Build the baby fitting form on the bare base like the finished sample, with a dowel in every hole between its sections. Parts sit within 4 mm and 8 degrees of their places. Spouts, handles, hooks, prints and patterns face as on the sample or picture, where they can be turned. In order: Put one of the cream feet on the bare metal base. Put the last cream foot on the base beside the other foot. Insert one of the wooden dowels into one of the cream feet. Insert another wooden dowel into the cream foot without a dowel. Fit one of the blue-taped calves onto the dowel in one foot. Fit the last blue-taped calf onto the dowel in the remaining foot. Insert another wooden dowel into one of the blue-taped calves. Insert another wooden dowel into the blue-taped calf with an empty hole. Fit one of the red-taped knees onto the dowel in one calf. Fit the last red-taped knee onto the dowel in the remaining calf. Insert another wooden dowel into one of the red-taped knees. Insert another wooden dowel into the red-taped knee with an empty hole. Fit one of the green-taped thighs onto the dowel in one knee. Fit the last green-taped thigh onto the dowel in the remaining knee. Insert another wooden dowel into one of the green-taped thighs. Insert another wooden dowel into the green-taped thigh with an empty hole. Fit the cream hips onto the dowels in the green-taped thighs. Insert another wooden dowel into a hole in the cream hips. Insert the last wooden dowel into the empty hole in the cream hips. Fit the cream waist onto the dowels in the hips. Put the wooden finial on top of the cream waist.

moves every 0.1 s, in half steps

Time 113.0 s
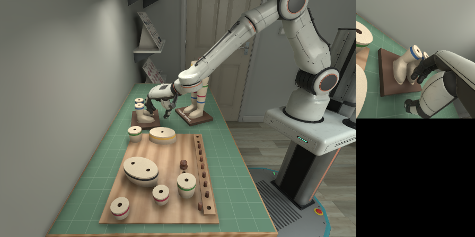C530 R476607462494593537413477543057t521527676i534606678m509606678r486557594l470556584e592488438

R502500500
hold
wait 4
R502498502
hold
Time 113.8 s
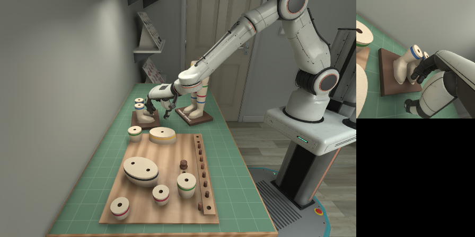C530 R476607462494593537413477543057t521527676i534606678m509606678r486557594l470556584e592488438

hold
hold
R502500500
R502504500
R502508500
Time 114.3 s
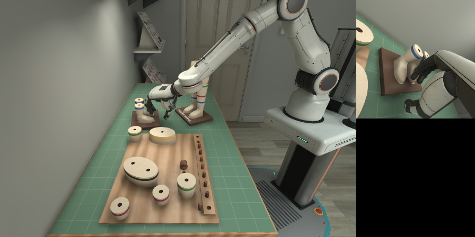C530 R476608462494593537413477543057t521527676i534606678m509606678r486557594l470556584e591488438

R502510500500500502500
R502510500
R502510500
R500510500
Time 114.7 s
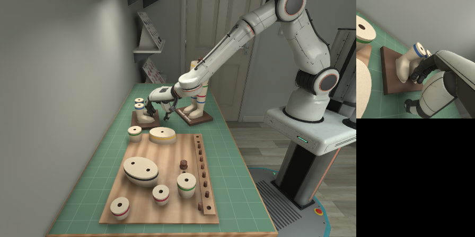C530 R476611462493593537413476544057t521527676i534606678m509606678r486557594l470556584e590489438

R500508502
R499504506
R501500508
R501498508
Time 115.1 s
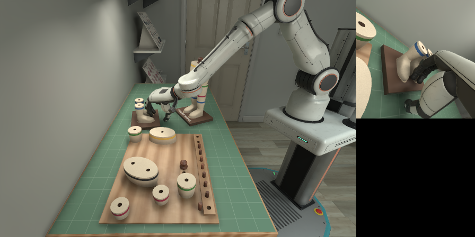C530 R476612463493593537413476543057t521527676i534605678m509606678r486557594l470556584e589490438

R499498508
Ri499502500
hold
Ri499505501
Ri500505501
Ri500506501
